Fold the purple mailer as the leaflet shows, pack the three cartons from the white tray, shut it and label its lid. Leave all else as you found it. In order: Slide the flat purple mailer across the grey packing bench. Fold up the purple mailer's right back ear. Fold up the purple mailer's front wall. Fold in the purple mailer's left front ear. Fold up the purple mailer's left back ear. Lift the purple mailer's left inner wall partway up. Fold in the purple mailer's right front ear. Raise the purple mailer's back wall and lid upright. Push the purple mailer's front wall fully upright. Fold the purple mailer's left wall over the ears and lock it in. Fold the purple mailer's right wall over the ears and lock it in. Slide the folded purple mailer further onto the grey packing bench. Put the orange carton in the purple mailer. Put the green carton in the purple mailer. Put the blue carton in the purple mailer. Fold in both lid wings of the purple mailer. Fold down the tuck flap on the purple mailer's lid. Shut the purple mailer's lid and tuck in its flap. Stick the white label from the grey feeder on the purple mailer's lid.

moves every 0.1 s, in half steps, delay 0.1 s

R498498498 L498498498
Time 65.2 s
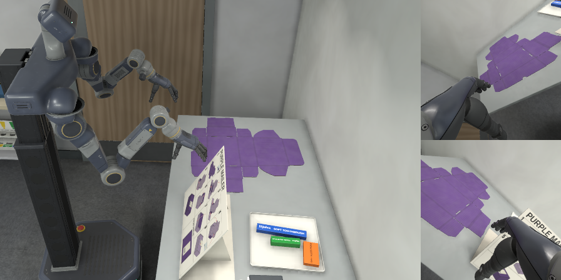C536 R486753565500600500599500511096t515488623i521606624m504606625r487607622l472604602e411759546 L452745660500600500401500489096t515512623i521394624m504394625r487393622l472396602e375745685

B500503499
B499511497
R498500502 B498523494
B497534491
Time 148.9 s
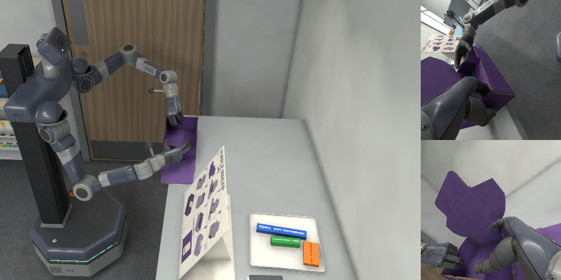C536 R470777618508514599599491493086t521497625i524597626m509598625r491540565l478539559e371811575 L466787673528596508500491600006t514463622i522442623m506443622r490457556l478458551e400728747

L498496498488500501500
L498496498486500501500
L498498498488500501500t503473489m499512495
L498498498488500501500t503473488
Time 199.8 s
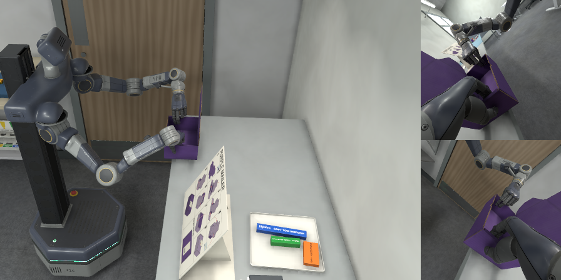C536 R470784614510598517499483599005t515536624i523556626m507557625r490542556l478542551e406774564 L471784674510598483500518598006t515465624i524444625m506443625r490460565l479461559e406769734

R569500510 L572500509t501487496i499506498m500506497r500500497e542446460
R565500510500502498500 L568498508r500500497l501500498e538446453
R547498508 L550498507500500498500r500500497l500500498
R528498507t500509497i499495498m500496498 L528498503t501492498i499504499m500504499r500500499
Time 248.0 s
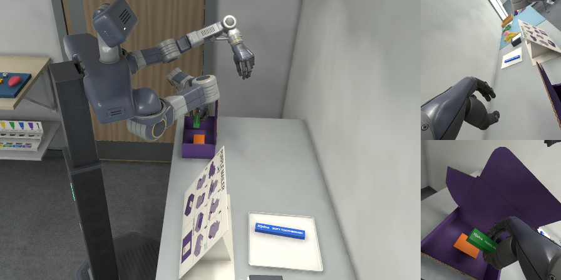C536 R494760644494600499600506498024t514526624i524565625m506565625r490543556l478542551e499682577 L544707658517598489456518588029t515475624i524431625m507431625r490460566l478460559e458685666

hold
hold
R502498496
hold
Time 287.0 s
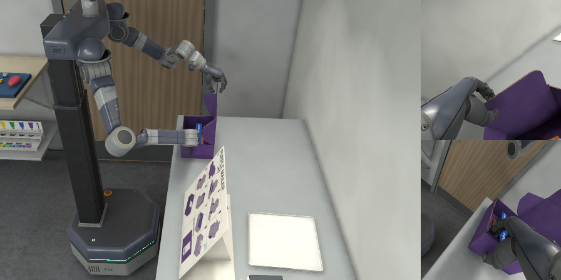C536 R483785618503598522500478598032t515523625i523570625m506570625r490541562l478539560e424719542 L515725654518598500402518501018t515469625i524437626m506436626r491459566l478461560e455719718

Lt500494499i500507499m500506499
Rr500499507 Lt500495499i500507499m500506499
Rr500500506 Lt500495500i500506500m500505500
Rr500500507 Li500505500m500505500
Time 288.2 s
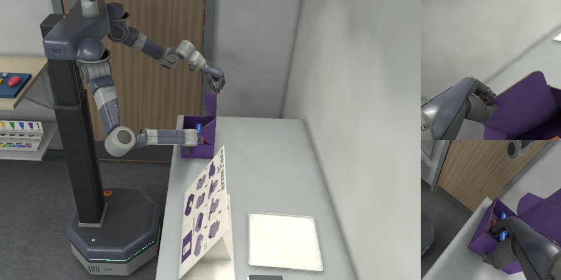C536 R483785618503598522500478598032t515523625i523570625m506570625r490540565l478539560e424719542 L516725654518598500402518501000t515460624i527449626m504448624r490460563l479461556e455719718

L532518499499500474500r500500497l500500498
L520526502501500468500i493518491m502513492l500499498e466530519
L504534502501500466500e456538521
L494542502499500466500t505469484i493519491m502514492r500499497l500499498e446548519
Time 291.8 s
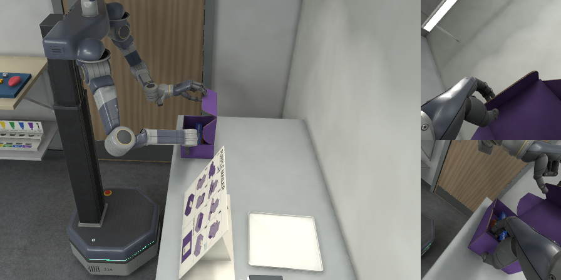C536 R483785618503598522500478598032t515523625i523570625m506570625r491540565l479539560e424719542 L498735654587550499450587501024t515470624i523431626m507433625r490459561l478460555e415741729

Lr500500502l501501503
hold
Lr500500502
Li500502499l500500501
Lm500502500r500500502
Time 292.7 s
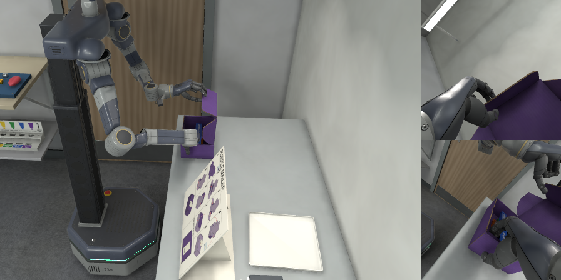C536 R483785618503598522500478598032t515523625i523570625m506570625r490539565l478539560e424719542 L498735654587550499450587501022t515471624i524435625m507434625r490460566l479461559e415741729

hold
R492484498498504494500r501501506e488488484 L472488503496508510500
R488448496498506482500t500496500i500504500m500504500e465476465 L444478511492518522500t500505500i500496500m500496500
R486420494501508476500t500489500i500511500m500511500r500501499e453472461 L447480537493522526500t500513500i500487500m500487500
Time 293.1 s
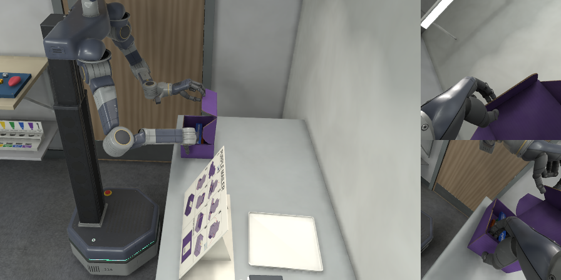C536 R483782617508598520501479598033t515523625i523571625m506571625r490540570l479539560e422718540 L495734654584555494445584501022t515472624i524435625m507434625r490460566l479461559e415741731

R484416482502510478500r500500496 L463488561493522526500t500516500i500484500m500485500
R491440460504516496500 L484496578493522528500
R503468440508522516500r500500498 L498502590493522528500
R510484428513524524500r500500499e474490489 L504504592491522528500m500498500
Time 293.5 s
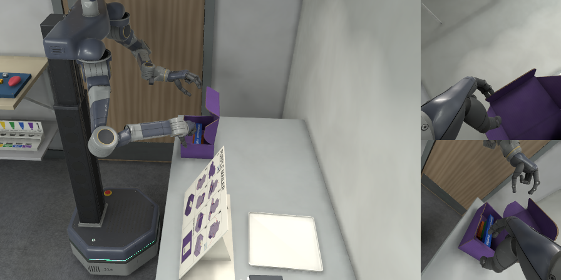C536 R482767611519596521509477597053t515513625i524581625m506581625r491540567l479539560e411713533 L488733668568570477430571508053t515487624i524419625m507419626r490460566l479461559e413725754

R512488424513524524500e480488488 L506506590491522528500
R518484432511524524500 L510508586493524528500
R529476443511522524500 L518512580493524528500
R545468463511522524500 L539522565493522528500
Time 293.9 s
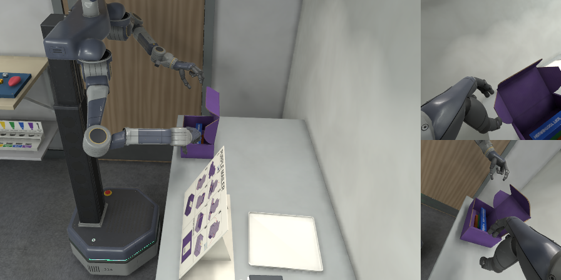C536 R486762594504596529534472590054t515512625i524581625m506581625r490540567l479539560e407710530 L490736689543581461417553518055t515488624i524419625m507418626r490460566l479461559e400688774

R558462479511524524500e546476499 L561532553493522528500
R566458485510524522500e552470499 L573538544491524528500
R566456487510524522500e552472503 L573538538491524526500
R562458491510524522500e552474507 L569532522493522526500
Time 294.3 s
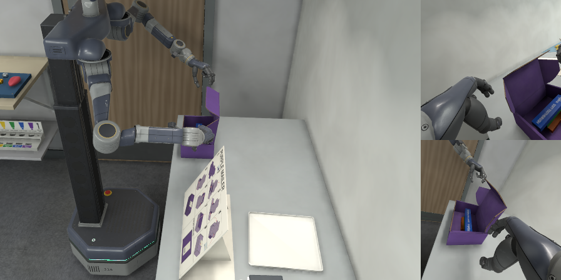C536 R498754591494593536552472581054t515512625i523581625m506581625r490540567l479539560e415705530 L503743698520585451412538529055t515488624i524419625m507418626r490460566l479461559e411679774

R560462497510524522500 L568526502493522526500
R556474513510524522500 L567518474493522526500
R555488531510524522500 L567510454493522526500
R555498543510524522500e555492527 L563504449495520524500e602510428
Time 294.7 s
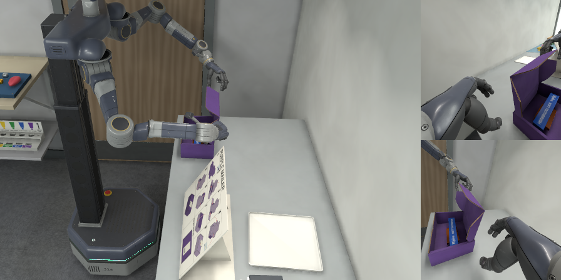C536 R511747592485588546570477567054t515512625i523581625m506581625r490540567l479539560e427701532 L517748696494583444412522543055t515488624i524419625m507418626r490460566l479461559e433676766

R553502551510524522500e553494531 L553504453494516520500
R547504553510524522500e549498533 L529502471496508512500
R539502547508520518500e541500531
R519500528504512510500e524500519
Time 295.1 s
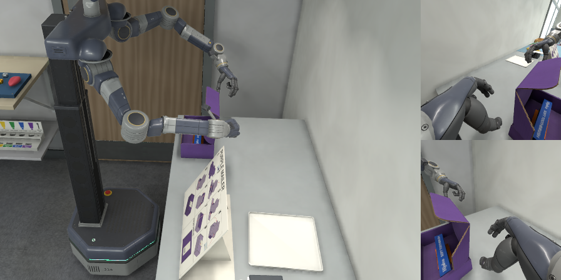C536 R524748605479580557585487550054t515512625i523581625m506581625r490540567l479539560e440699540 L527748687477579443415512551055t515488624i524419625m507418626r490460566l479461559e451678753

R502498510e508500508
Re504500504
hold
hold
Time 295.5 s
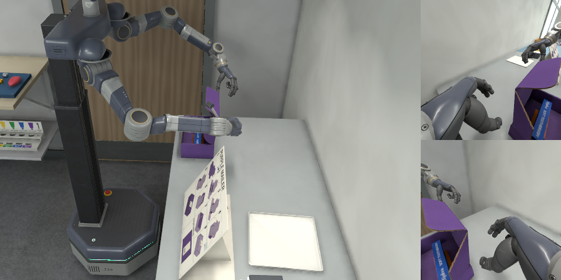C536 R525748606479579557587488549054t515512625i523581625m506581625r490540567l479539560e441699541 L526748688478579443414512550055t515488624i524419625m507418626r490460566l479461559e451678753

hold
L496498500
L494496500
hold
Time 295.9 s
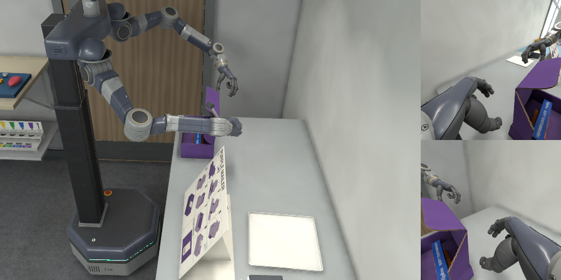C536 R525748606479579557586488549054t515512625i523581625m506581625r490540567l479539560e441699541 L526748688478579443415512550055t515488624i524419625m507418626r490460566l479461559e450678753

hold
L498500500
hold
R482496516500500496500 L482496482500502498500
R455492545500500490500 L453490449500502492500
R443490555502502490500 L443488437500500490500
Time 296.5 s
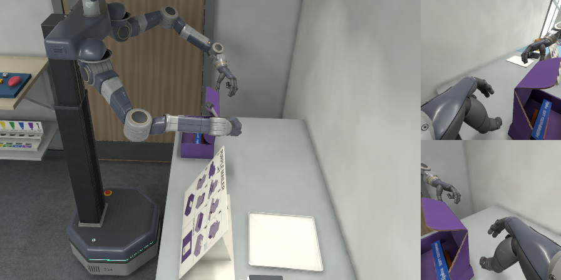C536 R524748607480579557586487549054t515512625i523581625m506581625r490540567l479539560e440699540 L525748686478579443415513551055t515488624i524419625m507418626r490460566l479461559e450677754

R453490545e484494486 L453490451
R471494535500500500500 L471496465
R485498532 L485500468
R493500532 L491500470t501499500
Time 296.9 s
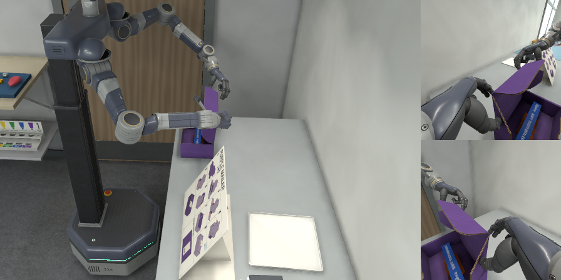C536 R514746617484580558586483548054t514512625i523581625m506581625r490540567l479539560e435698536 L515746675482580443415517551055t514489624i524419625m507418626r490460566l479461559e447674756

R495498526 L493498474t502499500
R494498520 L494498482
Rt502501500 L494498490t503498500
Rt503501500
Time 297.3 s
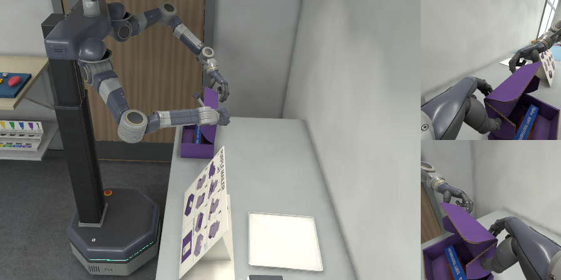C536 R514746623483580557586483549055t513511624i523581625m506581625r490540567l479539560e437698537 L514746670481580443416516551056t513489624i524419625m507418626r490460566l479461559e449674755

hold
Lt504498501
R492500500500500494500t503502500 L492500498500500494500
R480500500500500486500t504502500 L480500498500500486500t504497501
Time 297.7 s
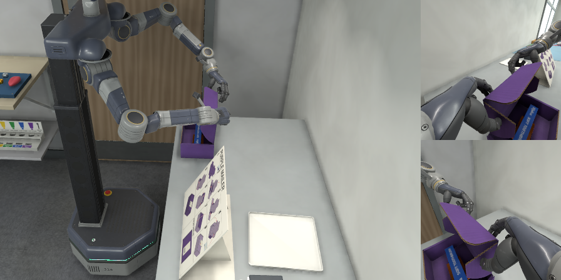C536 R514746623483580557586483549056t514511624i523581625m506581625r490540567l479539560e437698537 L514746670481580443416517551056t514489624i524419625m507418626r490460566l479461559e449674755

R470500503500500480500 L470500501500500480500
R468500503500502478500t503502500 L468500501500500478500t503498500
R466502501499502476500t503502500e460522487 L466502501499500476500
R462508501501500472500e450534491 L464506499499500472500
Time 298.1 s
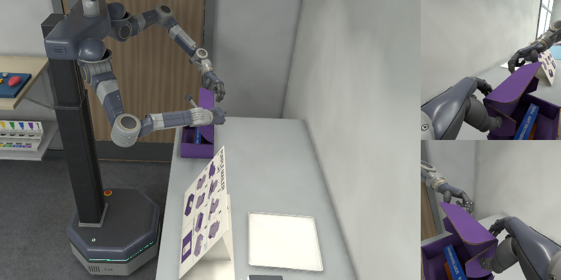C536 R509746623494582557583472548055t515512624i523581625m506581625r490540567l479539560e430702534 L510747670492582443419528551054t515487625i524419625m507418626r490460566l479461559e442679760

R462510503501500470500e440550497 L462510499499500470500
R462512503499500468500e434560507 L460512501499500468500t502500499
R462514501499500468500 L462514501499500468500
R462516501499500468500t501501500 L464516499499500468500
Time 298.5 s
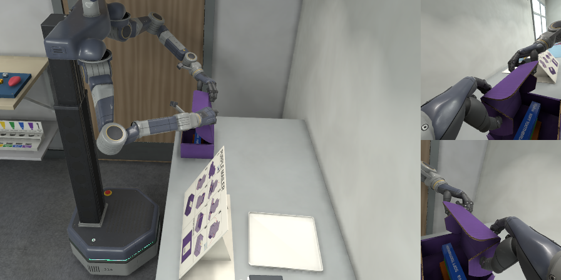C536 R502749623513581557574454548054t516512624i523581625m506581625r490540567l479539560e416711533 L503749670511581443427545551054t516487625i524418625m507418626r490460566l479461559e429693766

R464518503499500468500 L464518499499500468500t501500500
R464520503499500470500 L464520501499500468500
R466524501499498470500 L466522501499500468500
R468526501499498468500t501500500 L468524499499502468500
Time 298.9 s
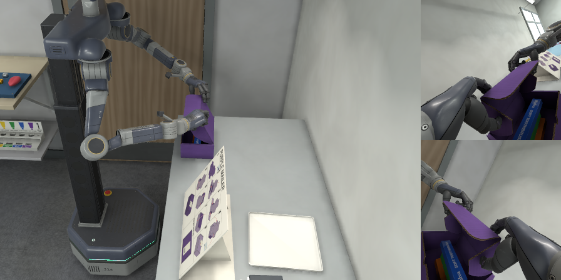C536 R495752624533576556561437548054t516513624i523582625m506581625r490540567l479539560e396728543 L496752670531576443441562551055t516488624i524418625m507418626r490460566l479461559e409714763

R470526503499500468500e434546576 L470526499499502470500
R472528503499500468500e453524549 L472528499499500470500
R474530503499498468500t500500501e472502515 L474530499499500468500t501500501i500501501
R476532501499498470500e490488488 L476530499499500468500e451540437
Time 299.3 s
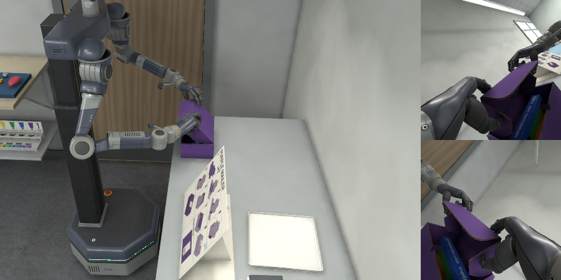C536 R490757624551565556544424548055t516512624i523582625m506581625r490540567l479539560e381739559 L490758670548566442458575550055t515488624i524417625m507418626r490460566l479461559e390731750

R482528496499500476500t500501500e498488482 L484524498499500476500e475522463
L492512498i500502500e494508486
R498504500 L498504500500502498500
Lt500497499i500501499m500502499
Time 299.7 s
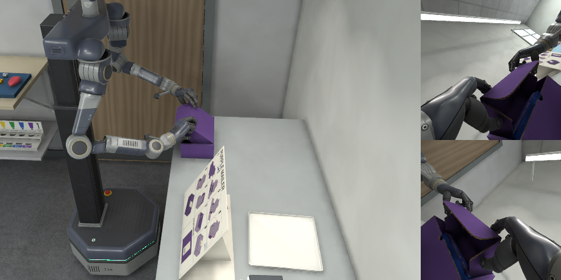C536 R487762624561556556530418548055t515512624i523582625m506581625r490540567l479539560e379737557 L487762670559556442471582550056t515489625i523418626m507418626r490460566l479461559e383737740

Lt500492499i500503499m500504499r500500498l500499498
L500494504502494508500t500496500i500501500m500502500r500500499l500500499
L502480512506484518500t500501501i500500501m500498501r500500501l500500501e501466548
Ri501498501 L500470516509478524500t500504501i500498501m500495501r500500501l500500501e512448570
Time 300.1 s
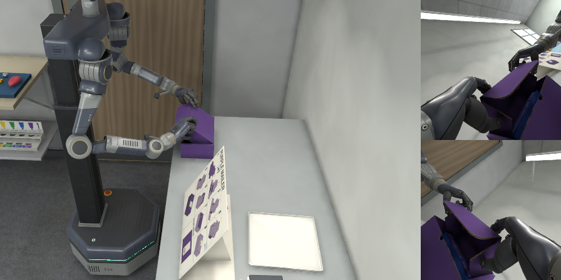C536 R487762624561556556530418549055t515512624i523583625m506581625r490540567l479539560e379737557 L488762670558558443469581550052t515486624i523418625m507421625r490460565l479461558e383736742

Rt501501500 L498468512509478526500t501505500i500496500m500495500l500500501
L498466506509478528500t501504500m500495500
Ri500497500 L498460504511476528500
L496458502511476526500t500501500i500498500m500497500
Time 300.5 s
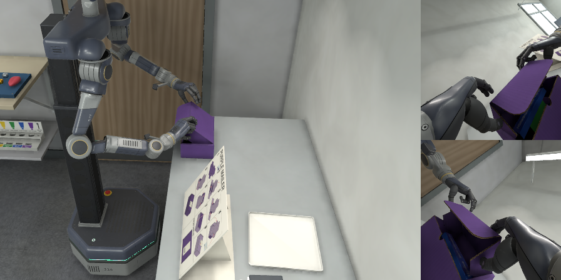C536 R487762624561556556530418549056t515512624i524583626m506581625r490540567l479539560e379737557 L488755673553573457446569548062t515492625i523415626m507415626r490460566l479461559e387724756

Ri500496499 L494460500509476526500
L496466496509474526500
L496474490511476526500
Rt501502501 L496482482511476528500
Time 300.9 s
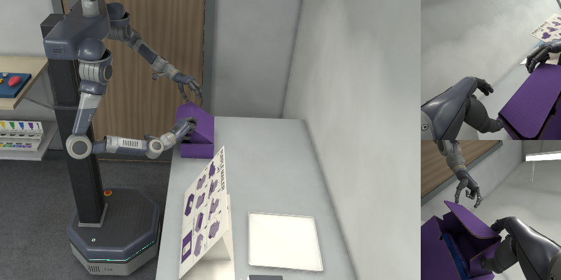C536 R487762624561556556530418549055t515512624i524582625m506581625r490540567l479539560e379737557 L487747674544585471425552540065t515493625i524413626m507413626r490460566l479461559e403712766

Ri500496500 L497488476511476528500
L497494472511476526500
Rt501502500 L497502468511476526500
L497506466511476528500e593520432
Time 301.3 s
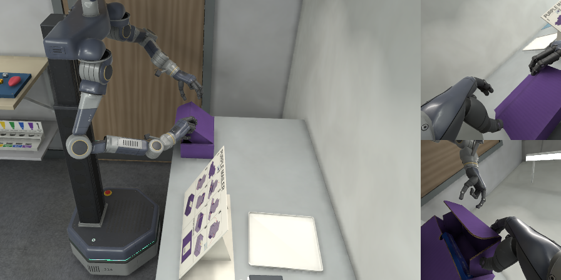C536 R487762624561556556531418549055t515512625i524582625m506581625r490540567l479539560e379737557 L486745669528595484410532529065t515493625i523413626m507413626r490460566l479461559e424712760

Ri500496500 L499506464511476528500
L499508464511476526500
L497512466511478526500
Rt500501499 L497518468508482522500
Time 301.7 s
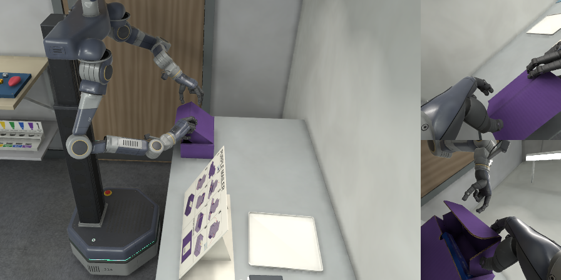C536 R487762624561556556531418549055t515512625i524582625m506581625r490540567l479539560e379737557 L485747660507600496401507511065t515493625i523413626m507413626r490460566l479461559e446716739

L497528472506486514500
Ri500495500 L498536478502492508500
L498534486e502506488
L498524494
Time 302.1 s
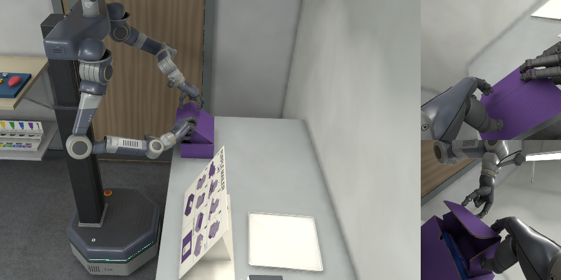C536 R487762624561556556530418549055t515511624i524582625m506581625r490540567l479539560e379737557 L484753655497600500400497502065t515493625i523413626m507413626r490460566l479461559e449718732

L498510500
Rt501503500
L498500500t500501500
Ri499496500 Lt500501499
R502496490494496504500
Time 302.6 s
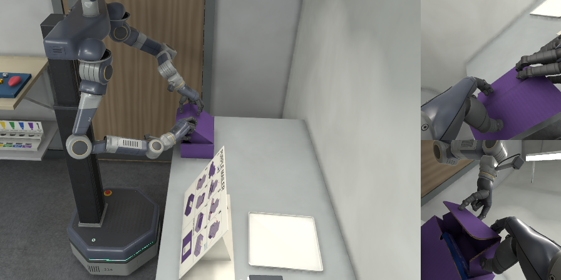C536 R487762624561556556530418549055t515511624i524582626m506581625r490540567l479539560e379737557 L484756654497600500400497502065t515493625i523413626m507413626r490460566l479461559e449719732

R507486472488490512500
R523478465482486516500t501503501
R547478471478482518500i500499500
R564480481478482520500t500499500i501503500e621434433
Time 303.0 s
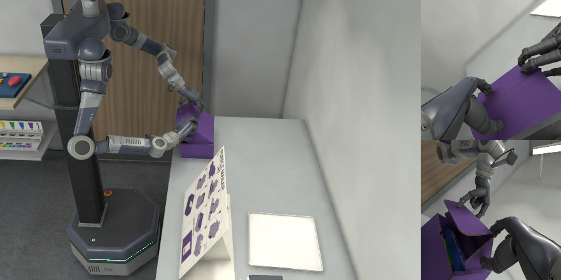C536 R489760619552565555533425558051t516514624i523578626m506581625r490540567l479539560e387730546 L484756654497600500400497502066t515494624i523413626m507413626r490460566l479461559e449719732

R572482488478484522500t499498500e629428453
R572484494478484520500e627426473
R570484496478482520500e622434495 Lt500499501
R566492503480482520500i500501500e616442515
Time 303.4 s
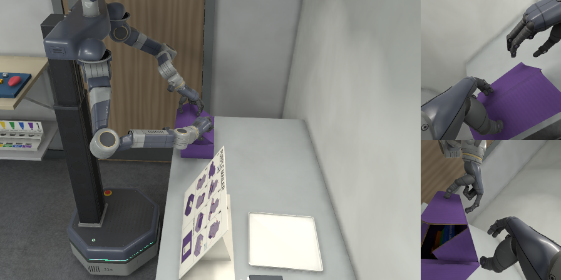C536 R504757615532581548535442574054t515513625i524581626m506581625r490540567l479539560e414714535 L484756654497600500400497502067t515494624i523413626m507413626r490460566l479461559e449719732

R562504513482482516500e611452534
R549524533486480510500e595478552 Lt500499500
R531548557494478504500e578514570
R520564572498476500500
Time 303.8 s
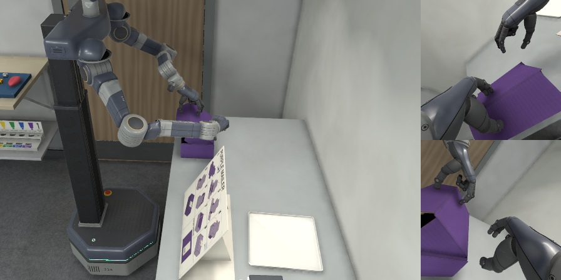C536 R517759617514590540529457585054t515512625i524581626m506581625r490540567l479539560e438704541 L484756654497600500400497502066t515494625i523413626m507413626r490460566l479461559e449719732

R516568576500478498500
R508566570500482498500 Lt499499500
R495560562500486500500
R487548550
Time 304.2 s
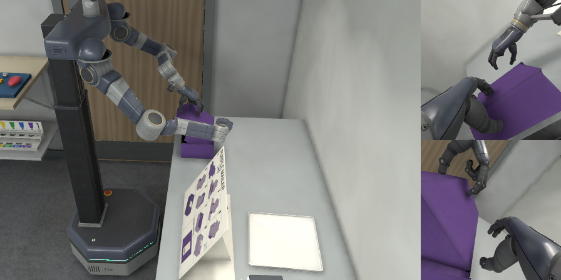C536 R521774633507590542515457589054t515512625i524581626m506581625r490540567l479539560e451712561 L484756654497600500400497502066t515494625i523413626m507413626r490460566l479461559e449719732

R481534536
R484520522500500498500 Lt499498500
hold
R498500500
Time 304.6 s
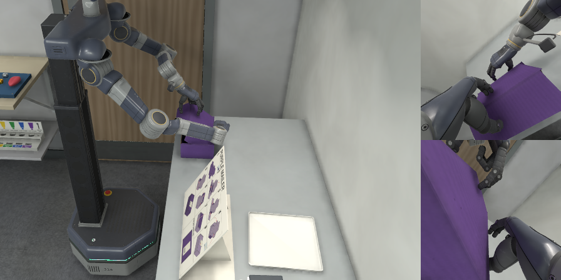C536 R518782642506590542512457590054t515512625i524581626m506581625r490540567l479539560e451717568 L484756654497600500400497502066t515493625i523413626m507413626r490460566l479461559e449719732

hold
Lt500499500
L496502502502500494500i500498500m500501500
L494508502502498482500t501491500i500502500m500505500r500500499l500500499
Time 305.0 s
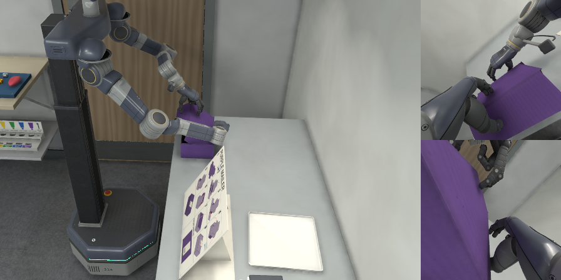C536 R518782642506590542512457590054t515512625i524581626m506581625r490540567l479539560e451717568 L484756654497600500400497502065t515493625i524413626m507413626r490460566l479461559e449719732

L494510500499498474500r500500497l501499498
L496508500499500472500t500493500
L502508500499500470500t500494499i500504499m500503499l500499498
L504508500499500468500t500494499m500504499r499499499e494502504
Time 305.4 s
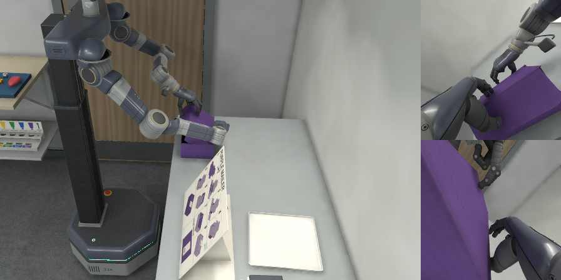C536 R518782642506590542512457590054t515512625i524581626m506581625r490540567l479539560e451717568 L484758654516599500401516502056t515487625i523415626m507417626r491460563l479460557e446721733

L504506500499500468500t500494499i500504499m500504499e498500502
L506506500499500468500t500493500i500503500m500504500
L504504500499500474500i500503500m500503500
L502502502t501493500i500503500m500503500
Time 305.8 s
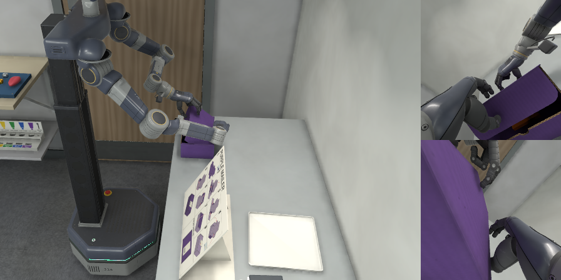C536 R518782642506590542512457590054t515512625i524581626m506581625r490540567l479539560e451717568 L486759654539592499408539502047t514483624i523420625m507422625r490459562l478460557e445722733

L502502502i500503500m500503500
Lt501494499i500503500m500503500
Lt501494499i500503500m500503500
L498506500500498492500
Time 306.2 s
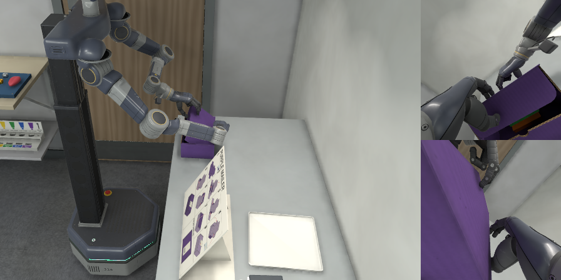C536 R518782642506590542511457590054t514512625i524581626m506581625r490540567l479539560e452717568 L486760654542591499409542502041t514481624i523424625m507425625r490459562l478460557e445722733

L492518502500498482500r500500499
Rt501500499 L488526502500500478500l501500499
L486530502500500480500t502495500i500502500m500503500r500499498l501500498
L484530502500498488500r500499498
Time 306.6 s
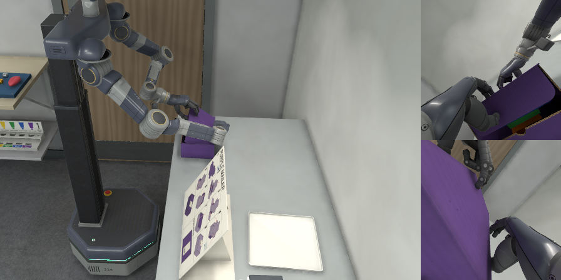C536 R518782642506590542511457590054t515513624i524581626m506581625r490540567l479539560e452717568 L485763654555584499416555501039t514479623i523425625m507425625r490459561l479460556e443724732

L484530502t501498500i500501500r500499498l500499498
L488524500t500499500m500502500r500500499l500500499
Rt501499501 Lt500499500i500501500m500501500r500501501l500500501
Lt500500499i500499500m500499500
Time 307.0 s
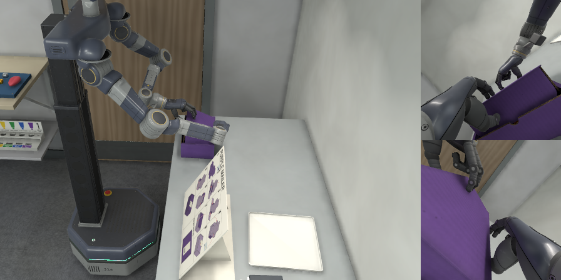C536 R518782642506590542511457590054t515513624i524581626m506581625r490540567l479539560e452717568 L482767654557582499418557500042t514481624i524424625m507424625r490459560l478459554e442726731

Lt500501500i500497500m500498500
Rt502499500 Lt500502500i500496500m500496500
Lt500507500i500492500m500492500r500500501l500500501
L500502502t501509500m500492500r500500502l500500502
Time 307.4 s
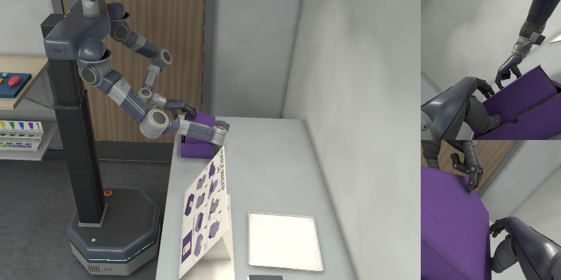C536 R518782642506590542511457590055t515511624i524581626m506581625r490540567l479539560e452717568 L482768654556583499417556501048t514483624i524421625m507421625r490459561l478460555e442726731

Rt501500500 Lt502509500i500496500m499495500
Lt501504500m499499500r500500502l500500502
R496498500 Lt500500501r500500502
L490504500500500504500m500501500r500500502
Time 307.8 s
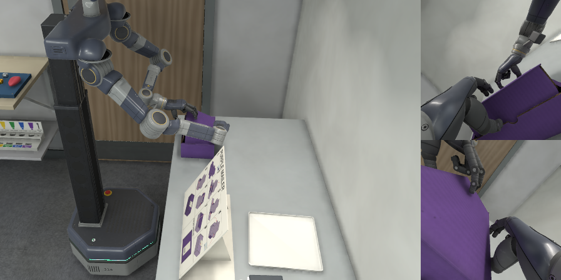C536 R518782642506590542511457590055t516511624i524581626m506581625r490540567l479539560e452717568 L483768654556583500417556500062t515492624i524415625m506415625r490459564l478460558e442726731

L476514501500500512500t500499500r500500502e500500500
Rt500501500 L474522501500500512500l501501501
L478530500i500503500
L484530500i500504500m500505500
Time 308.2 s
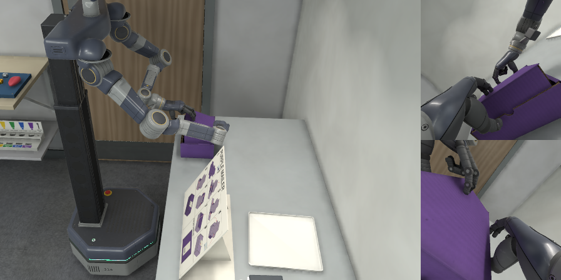C536 R518782642506590542511457590055t516512624i524581626m506581625r490540567l479539560e451717568 L479771654551586500414551500064t515491624i524412625m506412625r490460566l478460559e442726731

L488530500i500505500m500506500
Rt499500500 L490530500i499506500m500507499
L492528500m500508499
L494522498i499505500m500508499
